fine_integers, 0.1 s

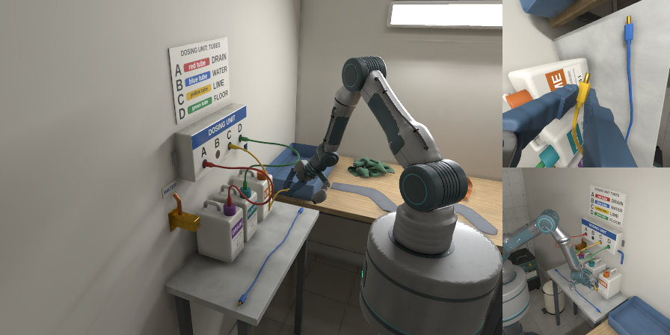R 552 -324 949, 61 6 -79, -73 44 -53, 14. Base. Camera 82 971 1712, 41 -81 -43, -90 -44 -1
55237,-32355,94885,-13617,21286,-3952,1434,0,0,0

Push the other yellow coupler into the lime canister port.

56489,-32658,97108,-12254,20495,-2853,0,-25,5,1
